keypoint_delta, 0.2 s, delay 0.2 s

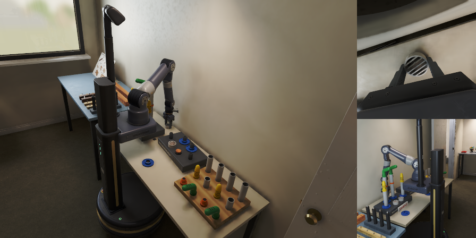R -7 1065 1749, 0 100 -1, 60 -1 -80, 57. Base. Camera 1085, 4 49 87, 100 -8 0

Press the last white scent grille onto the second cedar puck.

R511457480503500486497499513
